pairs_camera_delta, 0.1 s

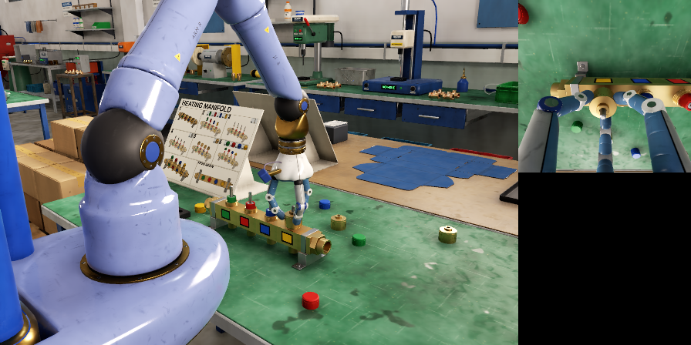R 75 95 1046, 3 95 30, -28 -28 92, 34, tips 0 -27 146, 19 12 146, -21 14 146. Base. Camera 506, -3 -95 -30

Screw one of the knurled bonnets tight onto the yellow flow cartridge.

position x=+0 y=+0 z=-2 rotation rx=+0.4 ry=+24.9 rz=+7.7 grip=-15 thumb thumb_x=+0 thumb_y=+11 thumb_z=-4 index index_x=-14 index_y=-9 index_z=-7 middle middle_x=+15 middle_y=-12 middle_z=-7 | base forward=+0 left=+0 turn_left=+0.0
